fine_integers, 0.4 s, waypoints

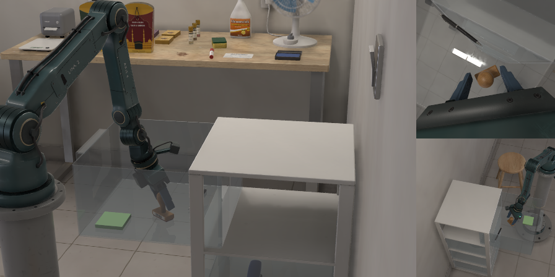R 423 151 52, 36 -3 -93, -9 -100 0, 62. Camera -363 -1254 849, 52 78 -36, 83 -56 -1
42343,15124,5175,30706,-1363,5735,6247

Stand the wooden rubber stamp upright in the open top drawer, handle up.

40471,15267,20078,30716,-1347,5730,6247
